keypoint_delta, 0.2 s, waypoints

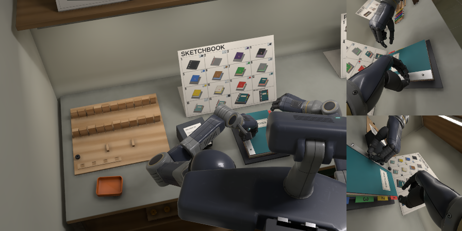R 377 1325 1096, -31 83 46, -86 -45 24, 9, tips 15 30 124, 15 64 126, 6 44 74, -10 40 66, -21 39 60. L 244 1362 992, 0 100 0, -83 0 -56, 12, tips 16 -35 123, 23 -62 124, 6 -61 125, -10 -40 59, -21 -39 53. Base. Camera 1422, -3 77 63, 100 4 0

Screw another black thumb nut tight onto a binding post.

R500500500501500500501500500t500500500i500500500m500500499r500500499l500500500 L500499499509501512492501493t501483494i499507498m500509496r500499499l500499499 B500500500
